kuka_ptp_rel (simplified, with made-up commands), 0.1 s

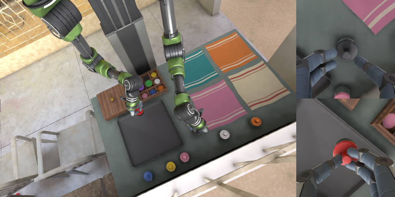R joints -29 -17 124 -39 -95 -110, 359 -149 129, 0 -1 -100, -66 75 -1, 3, tips 0 -12 144, 12 11 146, -12 5 145. L joints -19 17 78 -34 -73 -120, 601 106 78, 0 -1 -100, 79 61 0, 30, tips 0 24 145, 12 -23 146, -12 -23 146. Torso joints 720. Base. Camera 771 -46 1081, -43 -2 -90, 40 90 -20

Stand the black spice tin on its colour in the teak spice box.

R: PTP_REL {A1 -4.41, A2 -1.89, A3 1.28, A4 -0.45, A5 -1.24, A6 2.18}
R: GRIP(0.0)
L: PTP_REL {A1 0.01, A2 0.12, A3 -1.00, A4 -0.18, A5 0.73, A6 0.52}
